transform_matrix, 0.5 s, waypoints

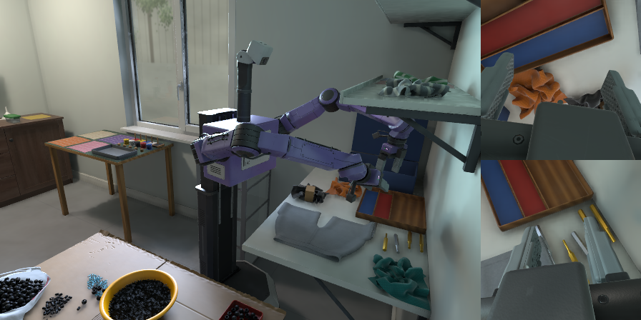R 623 85 223, 24 81 -54, 96 -13 24, 47. L 591 310 212, -9 4 -99, -38 -93 0, 94. Base. Camera 887 -968 651, -62 71 -33, 75 67 2
right matrix: -0.126 0.963 0.240 0.623 0.574 -0.126 0.809 0.085 0.809 0.240 -0.536 0.223; gripper: 0.047
left matrix: 0.920 -0.380 -0.095 0.591 -0.378 -0.925 0.037 0.310 -0.102 0.002 -0.995 0.212; gripper: 0.094
base: 0.000 0.000 0.000

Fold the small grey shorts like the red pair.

right matrix: -0.203 0.979 -0.001 0.587 0.939 0.195 0.284 -0.055 0.278 0.056 -0.959 0.113
left matrix: 0.920 -0.380 -0.095 0.591 -0.378 -0.925 0.037 0.310 -0.102 0.001 -0.995 0.212
